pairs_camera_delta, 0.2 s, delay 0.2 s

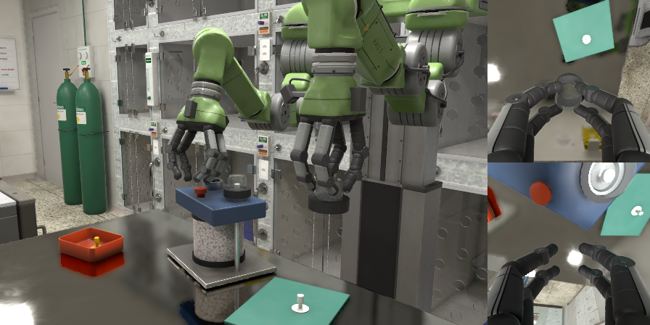R -98 24 878, -15 98 -9, 88 9 -46, 28, tips 18 -22 147, 18 22 147, -18 22 147, -18 -22 147. L 122 28 642, 0 98 19, 74 -13 66, 17, tips 18 16 145, 18 -17 145, -18 -16 145, -18 15 145. Base. Camera 1315, 0 -98 -19

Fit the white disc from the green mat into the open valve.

R: position x=+83 y=+16 z=-52 rotation rx=-0.6 ry=-9.0 rz=-1.7 thumb thumb_x=+0 thumb_y=+0 thumb_z=+0 index index_x=+0 index_y=+0 index_z=+0 middle middle_x=+0 middle_y=+0 middle_z=+0 ring ring_x=+0 ring_y=+0 ring_z=+0 | L: position x=+0 y=+0 z=+0 grip=-15 thumb thumb_x=+0 thumb_y=-7 thumb_z=-2 index index_x=+2 index_y=+12 index_z=-4 middle middle_x=+2 middle_y=+9 middle_z=-3 ring ring_x=+2 ring_y=-10 ring_z=-3 | base forward=+0 left=+0 turn_left=+0.0
